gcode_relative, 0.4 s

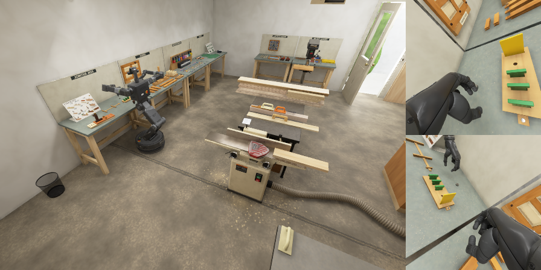R 341 -432 1066, 0 1 -100, 88 48 0, 6, tips 18 32 106, 18 62 108, 6 43 74, -10 40 66, -22 39 59. L 528 -29 962, -1 0 -100, -55 84 1, 37, tips 15 -21 124, 24 -73 125, 6 -73 125, -10 -40 66, -22 -39 60. Base. Camera -2078 2027 2289, 35 -72 -59, -90 -43 -1

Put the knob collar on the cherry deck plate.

T1 G91 G1 X0.3 Y0.0 Z-0.1 A0.0 B0.0 C0.0 S6.1
T2 G91 G1 X65.5 Y-34.4 Z-39.5 A-0.2 B0.1 C13.0 S37.0
